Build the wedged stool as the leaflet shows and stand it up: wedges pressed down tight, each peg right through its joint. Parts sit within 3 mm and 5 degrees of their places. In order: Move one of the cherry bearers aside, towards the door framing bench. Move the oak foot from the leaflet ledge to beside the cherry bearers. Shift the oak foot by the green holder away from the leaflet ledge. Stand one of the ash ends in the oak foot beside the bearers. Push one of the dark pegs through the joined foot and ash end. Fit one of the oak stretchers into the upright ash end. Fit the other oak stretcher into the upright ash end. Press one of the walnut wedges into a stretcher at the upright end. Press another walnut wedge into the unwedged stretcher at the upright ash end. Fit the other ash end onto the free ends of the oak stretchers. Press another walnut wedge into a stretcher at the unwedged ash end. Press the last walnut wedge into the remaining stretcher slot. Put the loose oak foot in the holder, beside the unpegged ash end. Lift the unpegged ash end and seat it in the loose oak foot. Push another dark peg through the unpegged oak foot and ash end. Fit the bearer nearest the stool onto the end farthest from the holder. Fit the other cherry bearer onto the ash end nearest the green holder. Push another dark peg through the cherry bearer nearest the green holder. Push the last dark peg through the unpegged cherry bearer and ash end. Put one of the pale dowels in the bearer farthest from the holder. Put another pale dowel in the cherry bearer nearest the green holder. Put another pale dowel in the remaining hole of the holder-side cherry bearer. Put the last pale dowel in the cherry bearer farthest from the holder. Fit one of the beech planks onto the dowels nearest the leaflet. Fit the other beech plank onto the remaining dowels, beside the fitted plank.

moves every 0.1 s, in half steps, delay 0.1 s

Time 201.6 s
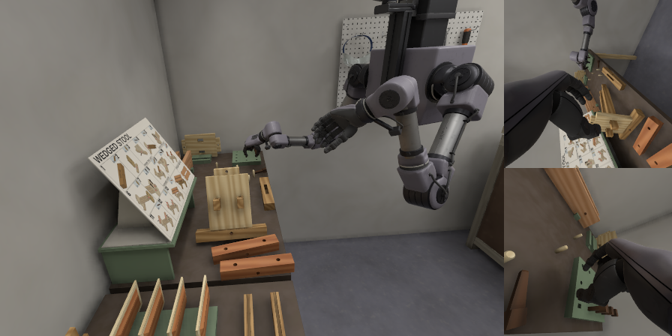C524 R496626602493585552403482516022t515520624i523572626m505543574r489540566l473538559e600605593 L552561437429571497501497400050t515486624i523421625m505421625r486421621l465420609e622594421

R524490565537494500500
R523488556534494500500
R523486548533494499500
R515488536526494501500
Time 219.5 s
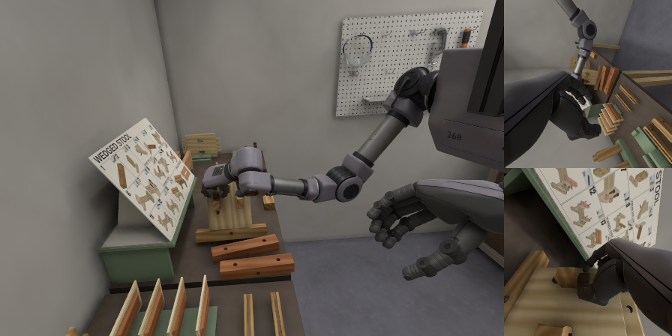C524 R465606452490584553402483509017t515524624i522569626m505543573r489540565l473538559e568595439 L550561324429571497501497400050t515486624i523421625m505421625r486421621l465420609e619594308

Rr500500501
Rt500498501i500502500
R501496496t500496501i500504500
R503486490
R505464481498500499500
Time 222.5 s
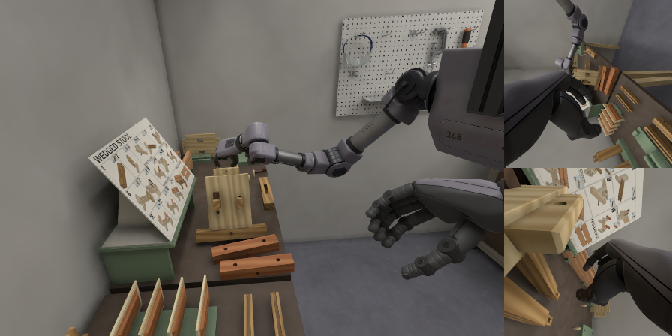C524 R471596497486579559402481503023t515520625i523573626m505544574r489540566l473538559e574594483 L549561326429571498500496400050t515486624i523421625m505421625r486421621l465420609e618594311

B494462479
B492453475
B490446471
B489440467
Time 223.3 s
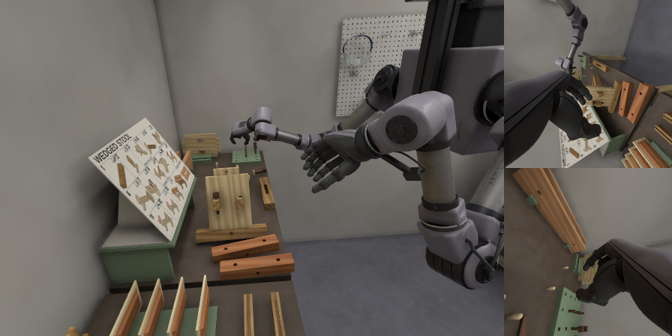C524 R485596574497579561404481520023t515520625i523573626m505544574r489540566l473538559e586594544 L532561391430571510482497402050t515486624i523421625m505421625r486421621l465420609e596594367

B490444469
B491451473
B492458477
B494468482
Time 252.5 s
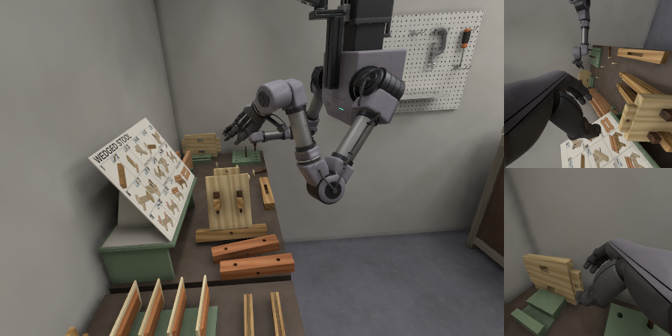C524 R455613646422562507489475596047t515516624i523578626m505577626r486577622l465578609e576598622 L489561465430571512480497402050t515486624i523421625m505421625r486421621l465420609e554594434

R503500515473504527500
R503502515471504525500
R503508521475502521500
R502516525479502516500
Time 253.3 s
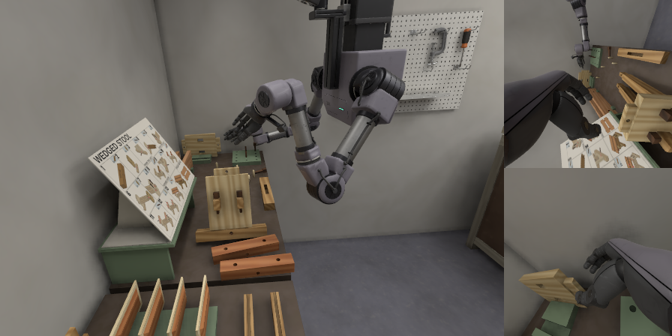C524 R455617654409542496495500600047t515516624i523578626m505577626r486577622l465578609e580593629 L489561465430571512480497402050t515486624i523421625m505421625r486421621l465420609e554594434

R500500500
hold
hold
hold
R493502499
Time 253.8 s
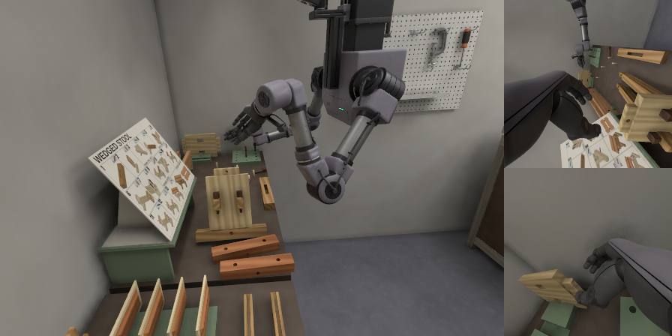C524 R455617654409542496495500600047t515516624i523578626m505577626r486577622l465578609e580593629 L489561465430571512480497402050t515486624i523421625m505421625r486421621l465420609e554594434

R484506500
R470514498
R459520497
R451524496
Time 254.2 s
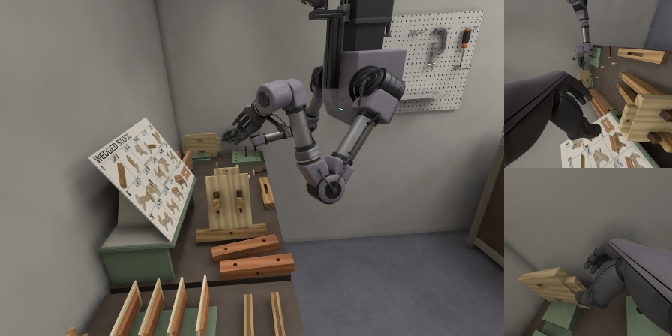C524 R449620654409542496495500600047t515516624i523578626m505577626r486577622l465578609e574596623 L489561465430571512480497402050t515486624i523421625m505421625r486421621l465420609e554594434

R450524497502500501500
R452522499
R457520498
R464516499
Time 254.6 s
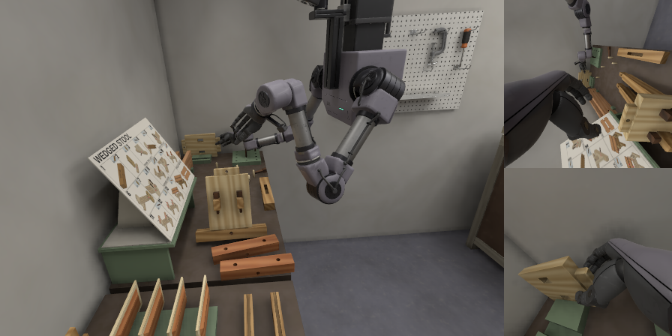C524 R438625653409541496495499600047t515516624i523578626m505577626r486577622l465578609e562599615 L489561465430571512480497402050t515486624i523421625m505421625r486421621l465420609e554594435

R473512498
R482508500
R488506498
R496504499
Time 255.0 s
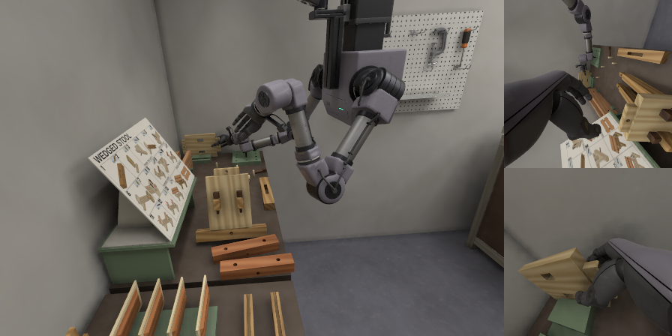C524 R434627653409541496495499600047t515516624i523578626m505577626r486577622l465578609e556599612 L489561465430571512480497402050t515486624i523421625m505421625r486421621l465420609e554594434

hold
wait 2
Rt500503501i500495500m500496500r500496500l501496500
Rt500505501i499494500m500495500r500495500l501494500
Rt500505500i499494500m500494500r500495500l501494500
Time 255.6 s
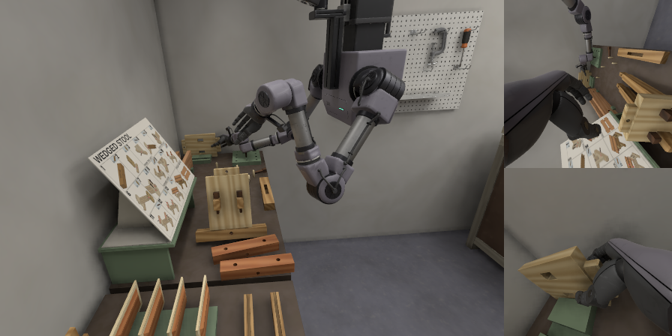C524 R434627653409541496495499600043t515517625i523575626m505575626r487575622l466576609e556599612 L489561465430571512480497402050t515486624i523421625m505421625r486421621l465420609e554594434

Rt500506500i499493500m500494500r500495500l501495500
Rt500505500i499493500m500494500r500495500l501495500
Rt500505500i499493500m500494500r500495500l501495500
Rt500506500i499493500m500494500r500495500l501495500
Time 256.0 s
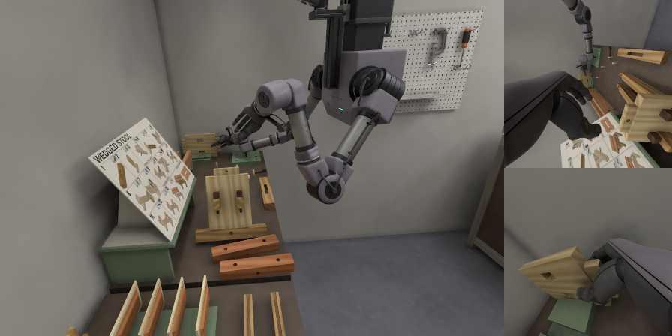C524 R434627653409541496495499600028t515524625i522566626m505568626r487569622l467569609e556599612 L489561465430571512480497402050t515486624i523421625m505421625r486421621l465420609e554594434

Rt500506500i499493500m500494500r500495500l501496500
Rt500506500i500498499m500494500r500495500l501496500
Rt500507498i499494498m500498499r501494500l501495500
Rt502519494i499488496m500496498r501492500l501493500
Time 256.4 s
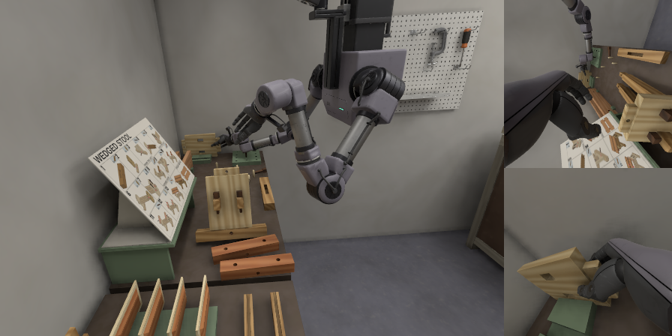C524 R434627653409541496495499600021t515527625i522563626m505563626r488563622l469563609e556599612 L489561465430571512480497402050t515486624i523421625m505421625r486421621l465420609e554594434

Rt503530488i498482494m500492496r500495498
R498500499t504533486i498480493m500491496r501493497
Rt504534486i498479492m500490496l500498500
Rr500494498
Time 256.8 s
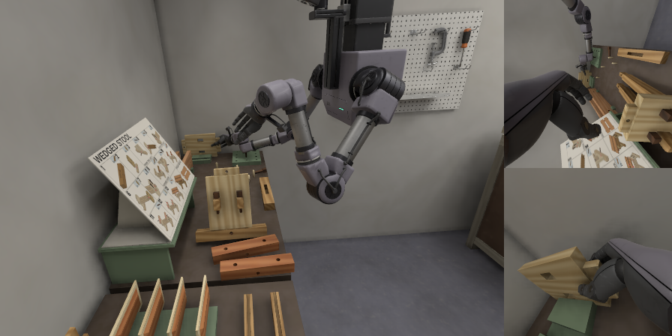C524 R434627653409541496495499600018t515529625i522561626m505562625r488562622l470557609e556599612 L489561465430571512480497402050t515486624i523421625m505421625r486421621l465420609e554594434

Rt504533486
Rm500491496l500498499
R500496500500500497500
R500492500500500494500
R499480502500500487500l499500500
R499468502501502480500
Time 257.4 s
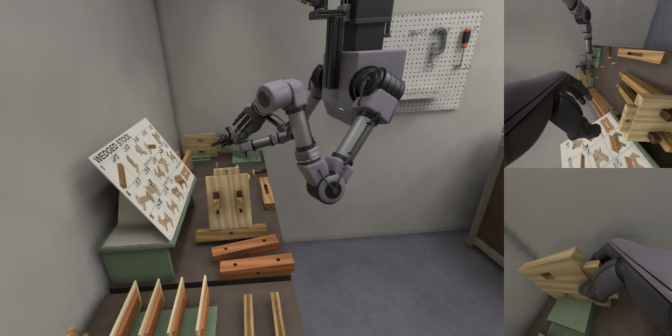C524 R434626653410544496495499600018t515529624i522561626m505562625r488562622l470557609e556598612 L489561465430571512480497402050t515486624i523421625m505421625r486421621l465420609e554594434

R497460500501500474500
R498456499502500470500
R500456500501500467500
R500458500500500469500
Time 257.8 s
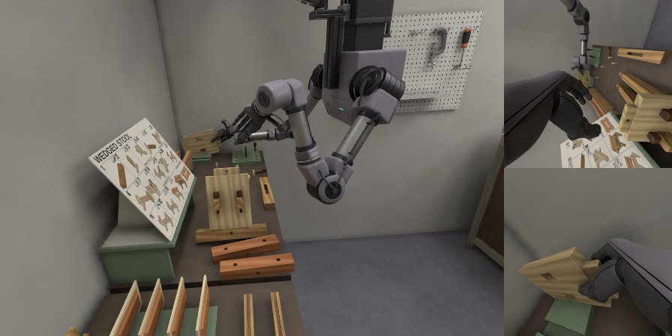C524 R434618653421562497495499600018t515529624i522561626m505562625r488562622l470557609e552596614 L489561465430571512480497402050t515486624i523421625m505421625r486421621l465420609e554594434

R502460501502500470500
R503462500502500470500
R503464500502500470500
R502466501503500469500
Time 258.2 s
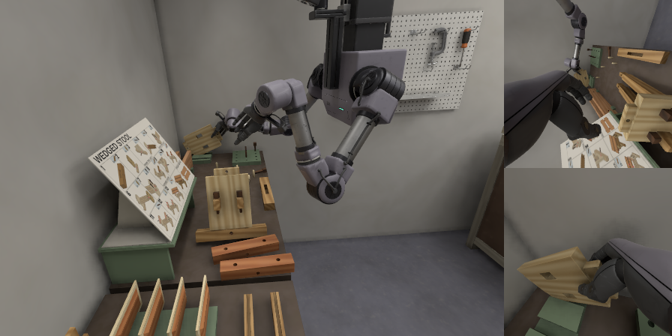C524 R435610653437578497495500600018t515529624i522561626m505562625r488562622l470557609e544591614 L489561465430571512480497402050t515486624i523421625m505421625r486421621l465420609e554594434

R502470501502500470500
R503474500502500470500
R506476500501500467500
R507476501501500467500
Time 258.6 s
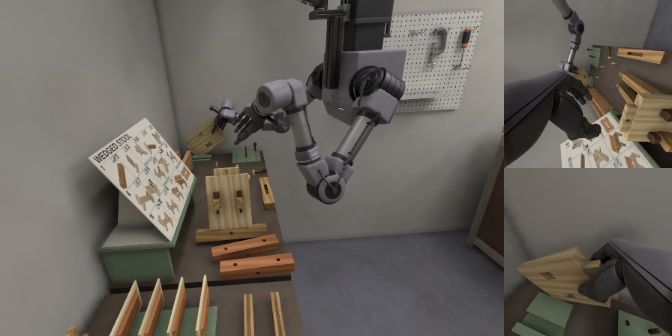C524 R436605653457590498495500600018t515529624i522562626m505562625r488562622l470557609e534586611 L489561465430571512480497402050t515486624i523421625m505421625r486421621l465420609e554594434

R506476502502500470500
R507478501502500470500
R507480501502500470500
R507482501502500470500
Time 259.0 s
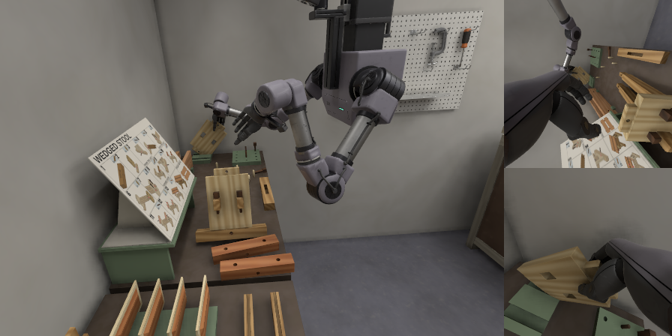C524 R439601653479598499495500600018t515529624i522562626m505562625r488562622l470557609e524579607 L489561465430571512480497402050t515486624i523421625m505421625r486421621l465420609e554594434

R507482501502500470500
R508486499502500470500
R510484501502500470500
R510480501502500473500
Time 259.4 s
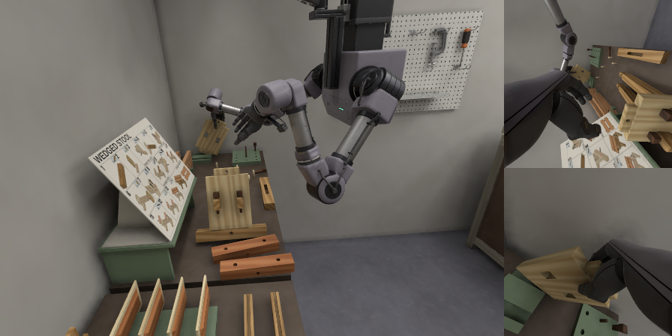C524 R442598654502600500495500600018t515529624i522562626m505562625r488562622l470557609e516571603 L489561465430571512480497402050t515486624i523421625m505421625r486421621l465420609e554594434

R507470501501500480500
R504462501500500484500
R503456503500498487500
R503456500500498487500
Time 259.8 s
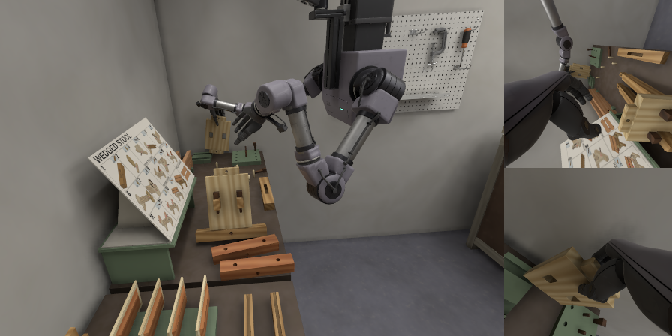C524 R444591654517599500494501600018t515529624i522562626m505562625r488561622l470557609e511563601 L489561465430571512480497402050t515486624i523421625m505421625r486421621l465420609e554594434

R500458494499494489500
R493464484493486489500
R488472471489480491500
R482478462486472491500
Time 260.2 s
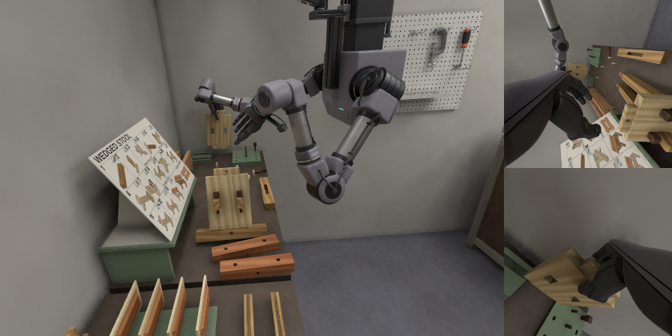C524 R444584651526597499487505599018t515529624i522562626m505562625r488561622l470557609e508558599 L489561465430571512480497402050t515486624i523421625m505421625r486421621l465420609e554594434

R481482458485468490500
R481480458485468490500
R479478459486468491500
R481480461487466494500
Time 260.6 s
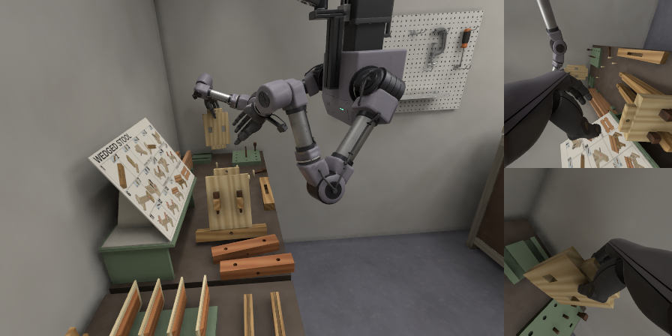C524 R440580642533594496465517592018t515529624i522562626m505562625r488561622l470557609e505554595 L489561465430571512480497402050t515486624i523421625m505421625r486421621l465420609e554594434

R484478460487466494500
R482478459488464493500
R482476459488466493500
R485476464490468494500
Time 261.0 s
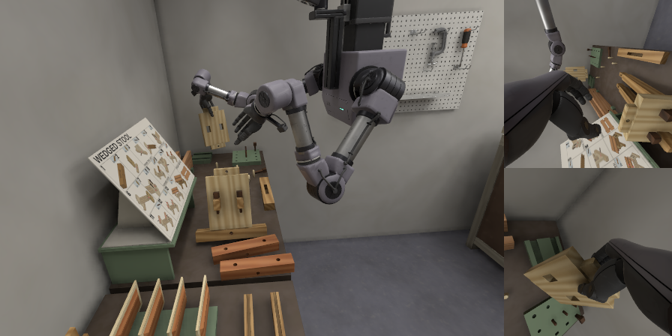C524 R437576633539592497443527578018t515529625i522562626m505562625r488561622l470557609e504551592 L489561465430571512480497402050t515486624i523421625m505421625r486421621l465420609e554594434

R489478470491472495500
R492484478494482498500
R495490488496490499500
hold
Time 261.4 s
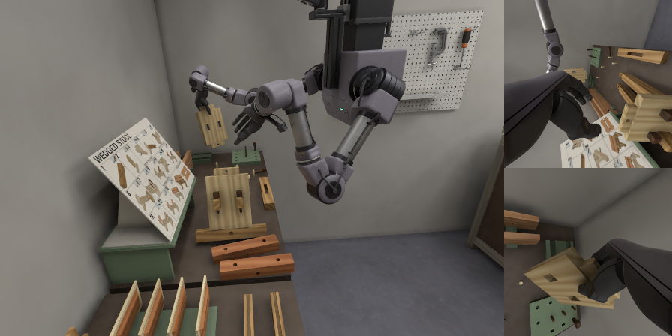C524 R435572627542591499431532565018t516529625i522562626m505562625r488561622l470557609e503550590 L489561465430571512480497402050t515486624i523421625m505421625r486421621l465420609e554594434

R499496502
hold
hold
B497499502
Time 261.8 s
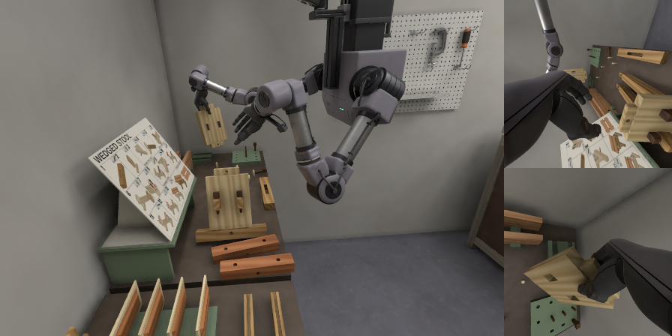C524 R434572627542591499431533564018t516529625i522562626m505562625r488561622l470557609e503549590 L489561465430571512480497402050t515486624i523421625m505421625r486421621l465420609e554594434

Rm500492497r500494498 B488495509
B476489519
B464484527
B455479533
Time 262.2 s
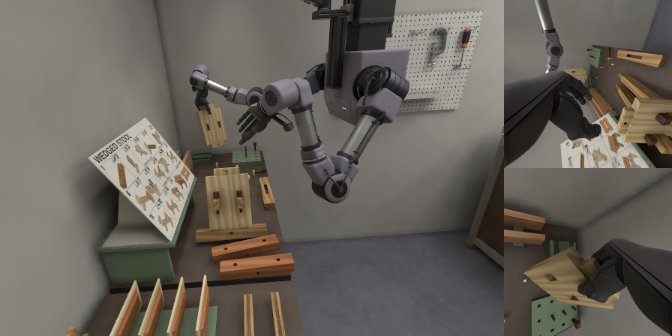C524 R437572624542591501428533561018t516529625i522562626m505562625r488561622l470557609e508549590 L498561464430571509483497401050t515486624i523421625m505421625r486421621l465420609e567594437

B449476539
B446474542
B447474541
B449475539
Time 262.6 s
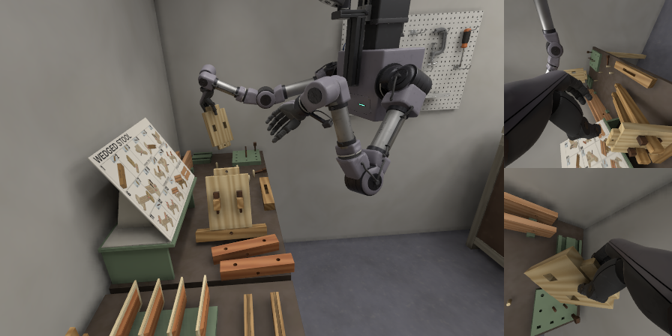C524 R446572618542591506421533552018t516529625i522562626m505562625r488561622l470557609e521549593 L526561467429571501495497400050t515486624i523421625m505421625r486421621l465420609e598594448

B455478535
B464483528
B475489519
B488495510
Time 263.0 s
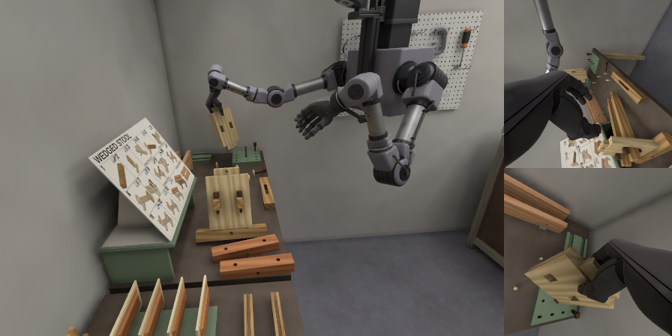C524 R454572614541591510417533545018t516529625i522562626m505562625r488561622l470557609e530549596 L548562471430571494505497400050t515486624i523421625m505421625r486421621l465420609e620594459

hold
hold
Rt502533487
hold
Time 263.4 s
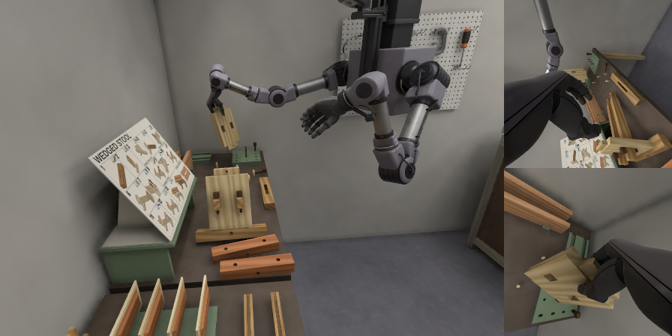C524 R454572613541591510416533544018t516529625i522562626m505562625r488561622l470557609e530549595 L550561471430571493506497400050t515486624i523421625m505421625r486421621l465420609e620594459

hold
hold
R500498494498496499500 L488502495502498501500t500498500i500502500m500502500r500502500l500502500
R499500489497488497500 L472504487500496503500t500495500m500501500
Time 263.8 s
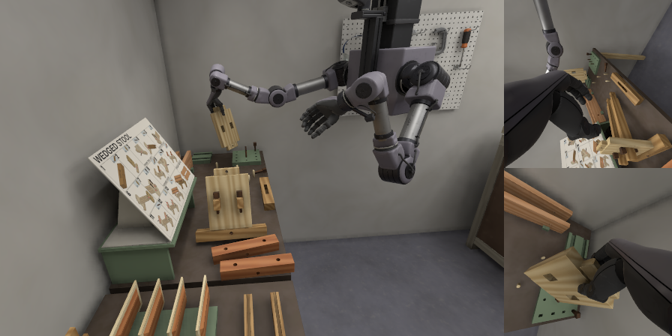C524 R455572613541591510416533543018t515529625i522562626m505562625r488561622l470557609e530550595 L550561471430571493506497400050t515486624i523421625m505421625r486421621l465420609e620594460

R499502476494478498500 L447508476500494506500t500498500i500501500m500501500r500501500
R499502467493472496500 L428512468499492507500m500501500
R501502462491468495500 L416522466496490507500
R501502462490464497500 L409530468493490505500
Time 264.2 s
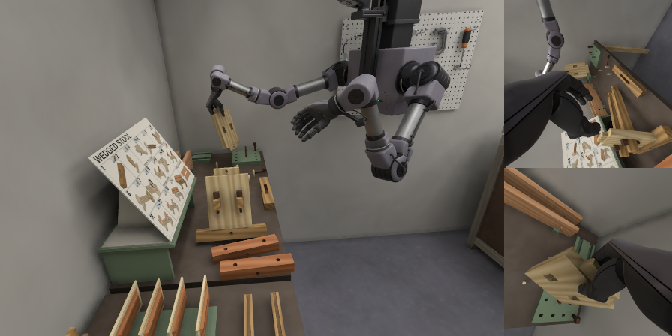C524 R455573607541590514411536526018t515529625i522562626m505562625r488561622l470557609e531552594 L537564465427568490511497401046t515483625i523422625m505422625r486422621l465422609e612593467

R502502463490464497500 L411538475490492502500
R502504460491464498500 L410546482486494501500
R502502460491464498500 L411554494480496499500
R504500461491464498500 L417558506475500495500
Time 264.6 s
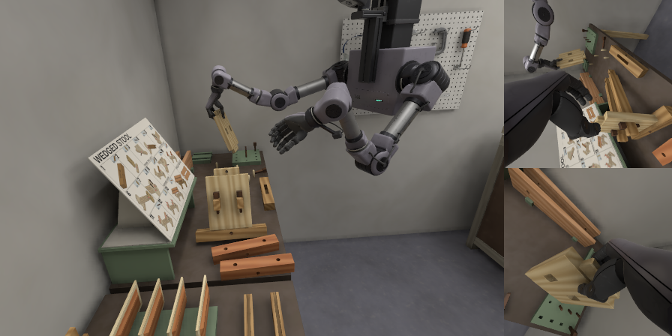C524 R455574599537591519408538498018t515529625i522562626m505562625r488561622l470557609e532554592 L517573460427566482516490402046t515484624i523422625m505423625r486422621l465422609e601589479

R504500461492462501500 L424562520472506490500
R505502460492462501500 L433560527471510488500
R506500461492464501500 L440556528474512491500
R505498463493464502500 L448548522480510493500
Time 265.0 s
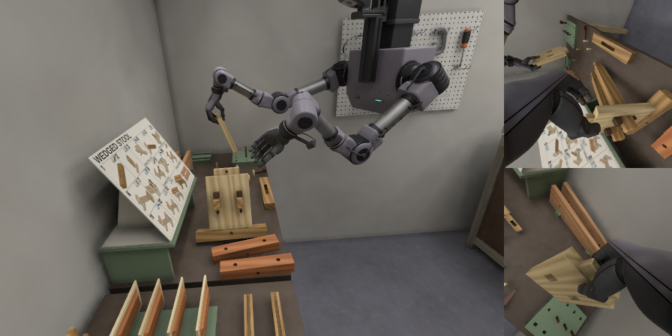C524 R456575590531592523412537470018t515529625i522562626m505562625r488560622l470557609e533557591 L501586464431567473509470405046t515484624i523422625m505423625r486422621l465422609e592583491

R506500461493462502500 L458538509487506497500
R506500461493464502500 L474524499493504499500
R508498462493464505500t502533486m500493498 L487512497
R508496462493464505500 L496504499500500500500
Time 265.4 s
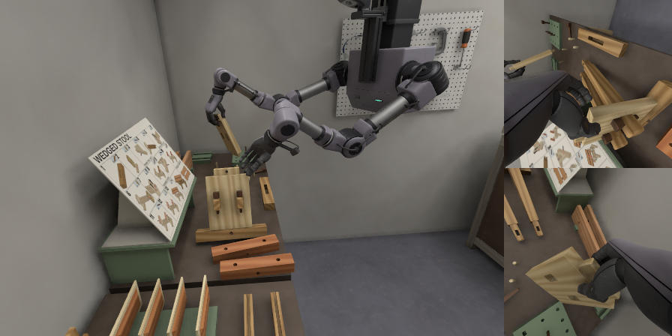C524 R457576582521594526423532445018t515529625i522562626m505562625r488560622l470557609e535560589 L494594466431566470503462407046t515484624i523422625m505423625r486422621l465422609e589580493

R510496464493464505500
R510496464493464505500
R511496462494464508500
R509494461494464508500
